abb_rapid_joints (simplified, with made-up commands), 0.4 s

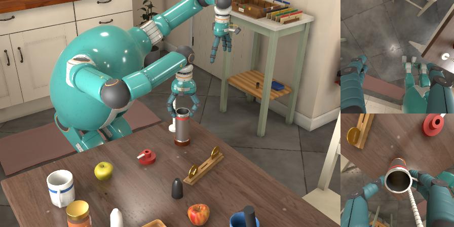R joints 120 58 -66 109 102 -98 -127, 467 -94 134, 0 0 -100, -90 -44 1, 45, tips 0 -31 145, 12 32 146, -12 32 146. L joints 152 90 -95 111 -61 99 -37, 439 271 240, 0 0 -100, 0 -100 0, 126, tips 0 75 145, 12 -74 147, -12 -74 147. Torso joints 335. Base. Camera 1125 -1238 922, -46 73 -51, 85 53 0
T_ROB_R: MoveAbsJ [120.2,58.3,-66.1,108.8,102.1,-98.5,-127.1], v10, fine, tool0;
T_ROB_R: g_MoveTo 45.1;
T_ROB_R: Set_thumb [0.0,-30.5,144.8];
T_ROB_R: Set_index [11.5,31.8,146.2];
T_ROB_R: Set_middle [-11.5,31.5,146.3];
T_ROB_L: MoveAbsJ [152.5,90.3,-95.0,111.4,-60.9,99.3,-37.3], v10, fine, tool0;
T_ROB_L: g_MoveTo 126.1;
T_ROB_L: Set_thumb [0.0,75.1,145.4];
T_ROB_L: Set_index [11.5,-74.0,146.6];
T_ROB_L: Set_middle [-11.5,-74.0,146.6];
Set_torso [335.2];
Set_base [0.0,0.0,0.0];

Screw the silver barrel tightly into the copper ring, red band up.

T_ROB_R: MoveAbsJ [122.6,59.4,-70.5,108.8,103.3,-95.4,-72.3], v50, fine, tool0;
T_ROB_R: g_MoveTo 30.3;
T_ROB_R: Set_thumb [0.0,-1.4,134.2];
T_ROB_R: Set_index [11.5,8.1,139.5];
T_ROB_R: Set_middle [-11.5,7.6,139.5];
T_ROB_L: MoveAbsJ [152.4,90.2,-95.0,111.2,-61.0,99.3,-37.4], v10, fine, tool0;
Set_base [0.0,0.3,0.0];
